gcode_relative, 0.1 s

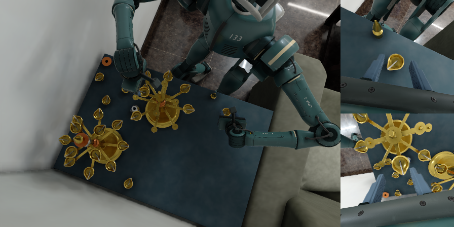R 496 -49 311, -3 5 -100, 86 52 0, 54. L 254 248 69, -47 -43 -77, -66 75 -1, 54. Base. Camera 596 225 1120, -13 -15 -98, -74 68 0

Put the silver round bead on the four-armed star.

T1 G91 G1 X-2.9 Y-20.4 Z-8.4 A3.0 B1.8 C-2.1 S53.6
